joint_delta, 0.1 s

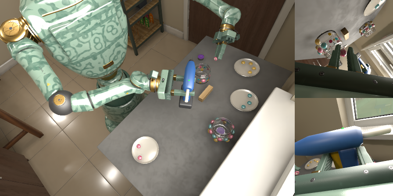R joints 73 6 -95 84 -22 -45 -65, 568 176 1035, 73 69 0, 69 -73 1, 50. L joints 12 67 -16 71 -67 77 8, 455 455 896, 44 -74 -50, 71 -5 70, 17. Torso joints 341. Base. Camera 852 -113 1625, -50 19 -84, 57 81 -16

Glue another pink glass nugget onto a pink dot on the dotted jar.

R500500500501501499500498 L501497498498499500499495 B500500500
